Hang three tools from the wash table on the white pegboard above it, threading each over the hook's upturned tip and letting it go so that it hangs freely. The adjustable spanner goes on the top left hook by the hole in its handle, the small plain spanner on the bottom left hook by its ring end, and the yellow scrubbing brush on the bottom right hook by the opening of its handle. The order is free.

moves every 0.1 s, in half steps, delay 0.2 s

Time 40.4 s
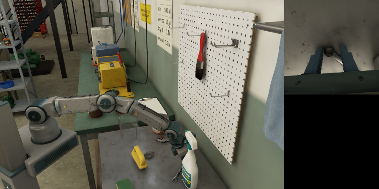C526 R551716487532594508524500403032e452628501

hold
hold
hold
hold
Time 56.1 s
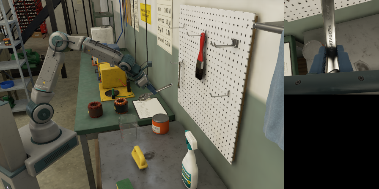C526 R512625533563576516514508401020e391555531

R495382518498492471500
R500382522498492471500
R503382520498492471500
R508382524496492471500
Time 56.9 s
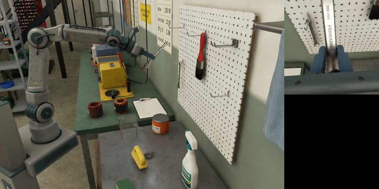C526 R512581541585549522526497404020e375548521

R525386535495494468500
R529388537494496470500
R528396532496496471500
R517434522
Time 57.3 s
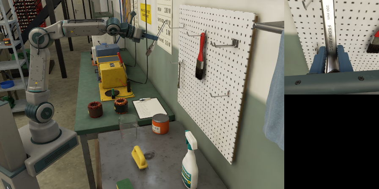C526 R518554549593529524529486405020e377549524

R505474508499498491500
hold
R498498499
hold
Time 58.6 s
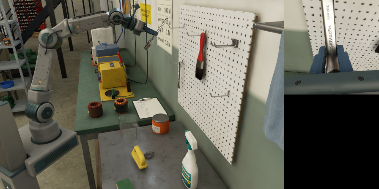C526 R517558560586547522532486406020e382552534

hold
hold
R504508501
R507514503497500501500
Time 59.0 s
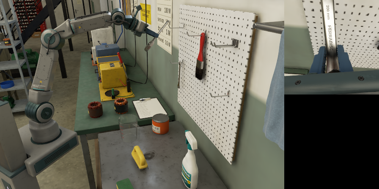C526 R517559560584549522533487406020e384554535

R507516503
R506514502
R506514500
R506512500
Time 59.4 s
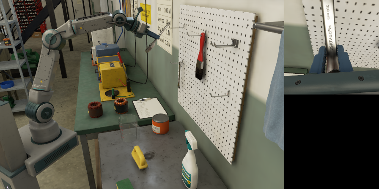C526 R519562561584550522533486407020e385554536

R506512500
R506512500
R506510500501500496500
R507510503503500493500
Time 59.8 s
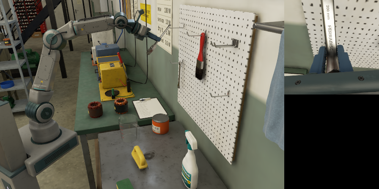C526 R520565561584550522533486407020e386555536

R507508503502500490500
R508506501502500490500
R510506502502500488500
R510506502502500488500
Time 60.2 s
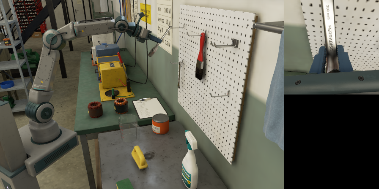C526 R522568562587544522532485406020e385554536

R507506503502498488500
R508506501502498488500
R510508502502500488500
R510506502502502488500
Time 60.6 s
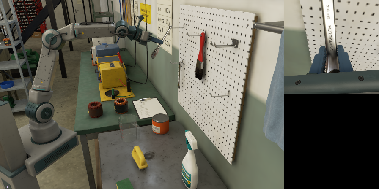C526 R524569562590538524531484406020e385554535

R511506504503502486500
R514504503503502486500
R516504502503502486500
R516506504503502486500
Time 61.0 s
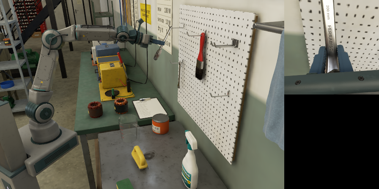C526 R527571563593529523529483406020e385553533

R515508506502504484500
R516504504502504484500
R518504505503504482500
R520504503503504480500
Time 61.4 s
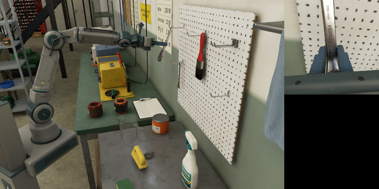C526 R530572563596518521525482405020e388553530

R523504502503502475500
R526502504502502471500
R528502504503502469500
R528502506502502471500
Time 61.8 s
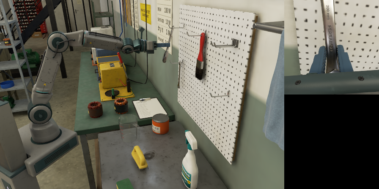C526 R535573564598503519520481404020e394555525

R528502506500502477500
R528500506500502483500
R528500504502502488500
R526500506504502489500
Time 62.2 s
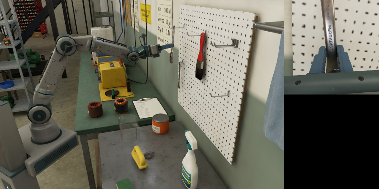C526 R541574565597485518514479403020e403559525

R519502512512502492500
R512502519521502495500
R505500526527502497500
R501502526528504500500
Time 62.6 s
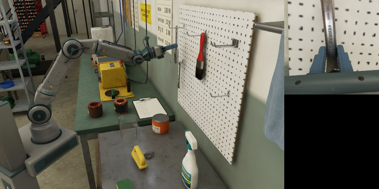C526 R546574568596477514511486402020e410564528

R500502517519502501500
hold
R499496497501500498500
hold
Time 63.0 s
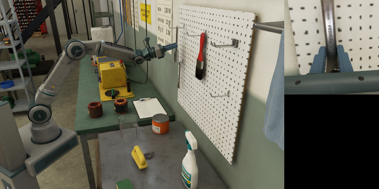C526 R546575572597476510510500401020e412566531

hold
R499500502500500500523
hold
hold
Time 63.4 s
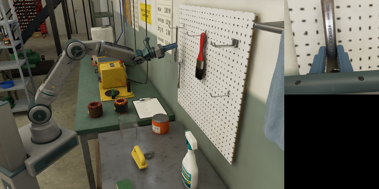C526 R546574571596475510510500400032e412566531

R500502500
hold
hold
hold
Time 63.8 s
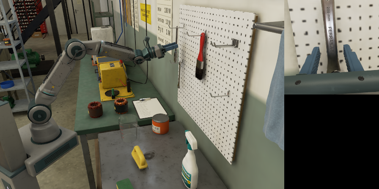C526 R546575571596475510510500400043e412566531

R468502490500500504500
R435510480496500509512
R413524465488500521500
R416542455476498536500
R436558450458496542500
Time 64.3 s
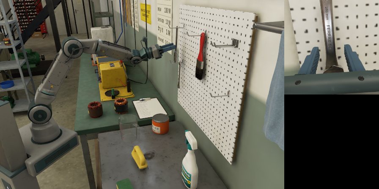C526 R540576569597478510510499401056e406562528

R452564447446494541500
R462568447440492539500
R468568449441488537500
R468560454447486533500
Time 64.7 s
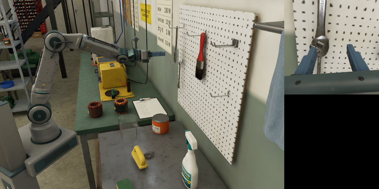C526 R526586560599506514515476404055e391552521

R471556457453486527500
R473556460456484526500
R469566452451478528500
R462576447447470531500
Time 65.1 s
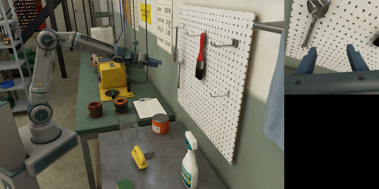C526 R518600549592537515534445424055e383550523

R458588435447468533500
R457594432449466534500
R455596438452462535500
R454598440458462537500
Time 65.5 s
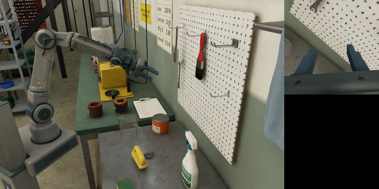C526 R511616538578561515560433457055e383550523

R457600439464464538500
R458600441469466535500
R457602443474466535500
R457600445478470536500
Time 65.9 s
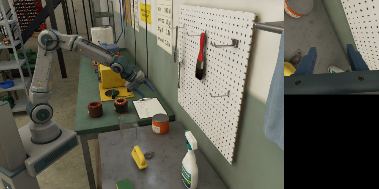C526 R502636525556582512583444495055e390552523

R459602446479474537500
R462602449480478535500
R463604450479482533500
R463602450477486532500
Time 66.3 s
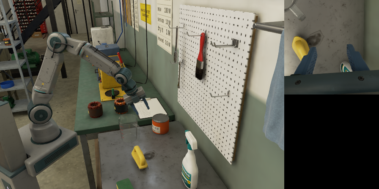C526 R494655515535593508592464518055e398556523

R464602448473490532500
R468592454474494529500
R480558473483496517500
hold
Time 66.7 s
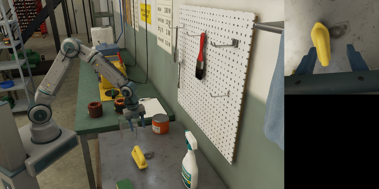C526 R486676504512599495594490532055e412565528

hold
R500498500
R501506498496502499500
R501526492486502497500
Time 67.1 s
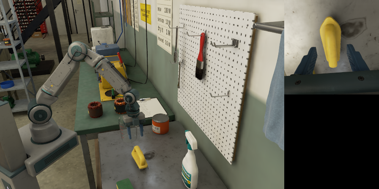C526 R484683501505599488594500534055e417570531

R502546488475502493500
R503556486474502490500
R503554486476500491500
R501546485485500494500
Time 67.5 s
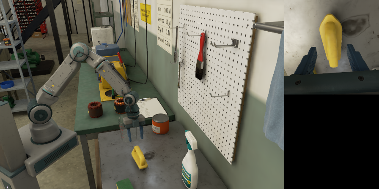C526 R484690499508597476594500533055e419576540

R504538489493500497500
R504534489
R504530489
R502518494
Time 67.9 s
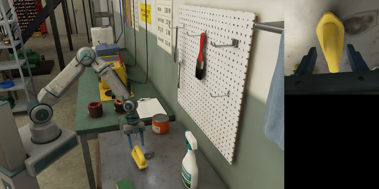C526 R485698497511594468594500533055e422581544

hold
hold
R498500499
R500500500500500500460
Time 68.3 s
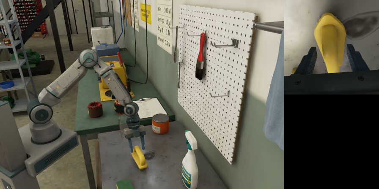C526 R485702496511594467595500533055e425584543

R500500500500500500460
R500500500500500500460
R500500500500500500474
hold
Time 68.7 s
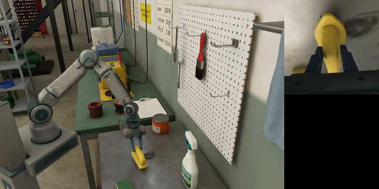C526 R485702496511594467594500533026e425584543

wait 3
R501454498494500498500
R501406496490498498500
R505378493484496496500
R509380486478496496500
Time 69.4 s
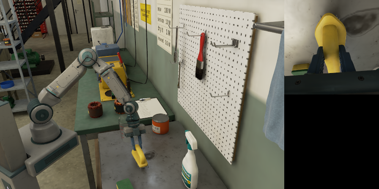C526 R486697495512593465594500533026e423583544

R522386476470494495500
R530388466462492494500
R540390457458490493500
R548392454454490491500
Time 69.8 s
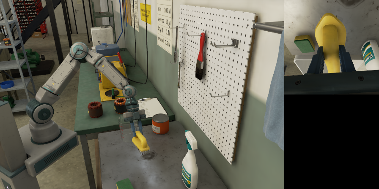C526 R488673492516586451593503537026e412576551

R553396450452490492500
R558398449450490492500
R563402447450490490500
R568406445450490490500
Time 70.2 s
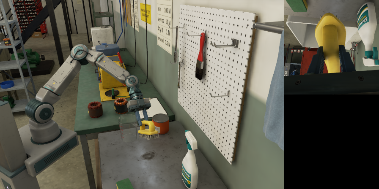C526 R498651482525565428591511541026e410581561

R571412443452490490500
R575418443452488492500
R580424441452488492500
R583428440452488490500
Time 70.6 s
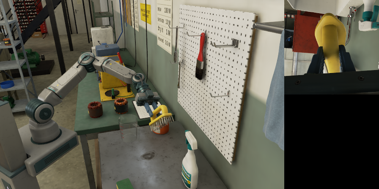C526 R514630469535532412588520543026e420598566

R587436441452490490500
R589440440452490490500
R591446441452488490500
R586454443458488493500
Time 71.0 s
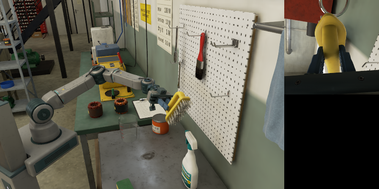C526 R530617459542504409587528541026e430613562

R555474463472492494500
hold
hold
hold
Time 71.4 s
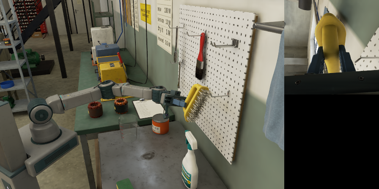C526 R544610450547480414586533539026e444633548

hold
hold
R499500497
hold
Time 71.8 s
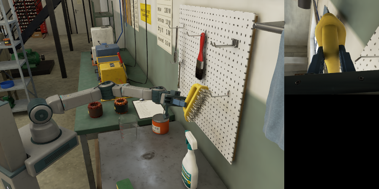C526 R544610450547480414586533539026e444633548

hold
hold
hold
R523500502
R547504505
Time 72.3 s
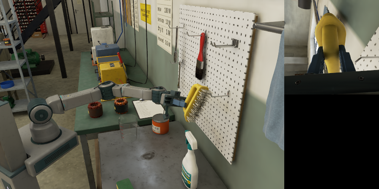C526 R544610449547480414586533539026e444633548

R560506506502500501500
R555504506
R544500508
R537500510
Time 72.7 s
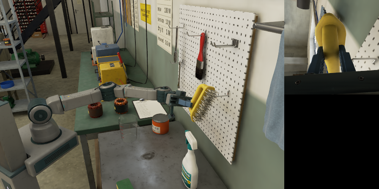C526 R552611450547480414586533539026e447632541

R535500509
R535498509
R533500508503498497500
R529504509508496495500
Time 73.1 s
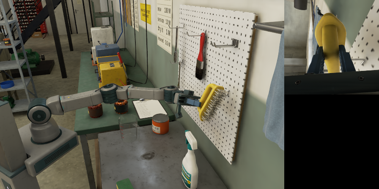C526 R560611452547481414586533539026e450631530

R520508510516496491500
R513510511524496488500
R508514512529494485500
R509516510528492487500
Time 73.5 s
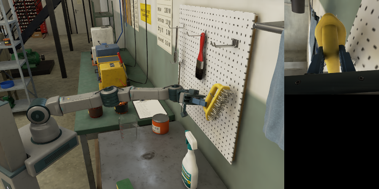C526 R566612454548485413586527543026e452630519

R508518512526492488500
R507518511526492488500
R506518513523492490500
R504516512520494493500
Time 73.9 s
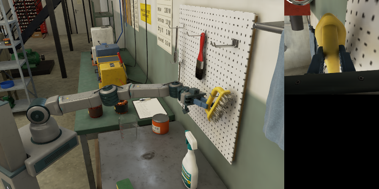C526 R568615456551498414586510550026e451627518

R502512507512496496500
hold
hold
R501500496
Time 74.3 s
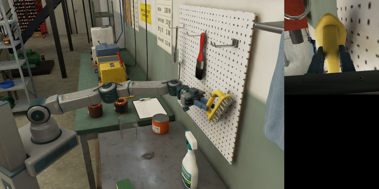C526 R569619459555506417583498555026e450624523

hold
hold
R500500500500500500500
hold
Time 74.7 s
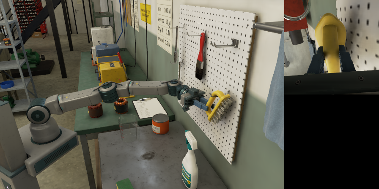C526 R569619459555506417584498555026e450625522

hold
R499498497
R499500497500500500540
R499500497500500500540
R500500500500500500531
hold
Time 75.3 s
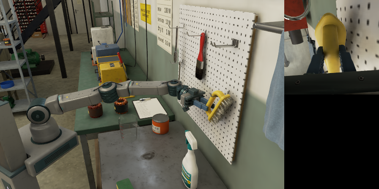C526 R569619459555506417584498555056e450625522

hold
R485500516502500501500
R468498535
R451494550
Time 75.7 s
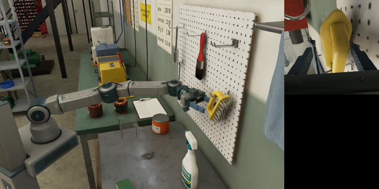C526 R569619459555506417584498555071e450624524

R445494550
R436496533500502500500
R426496519
R417496509
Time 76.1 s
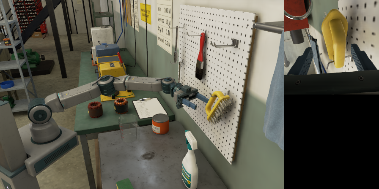C526 R561618467555507417583498555071e444621541

R417498505
R442498501
hold
hold
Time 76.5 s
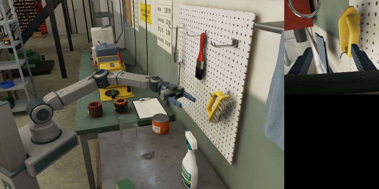C526 R545618470555506417583498555071e434617559

R503502499
hold
hold
R501500498
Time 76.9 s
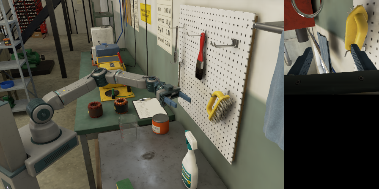C526 R542618470555507416584498555071e433616561

hold
hold
hold
hold
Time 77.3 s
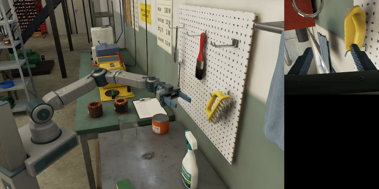C526 R542618470555507416584498555071e433616561

hold
hold
hold
hold
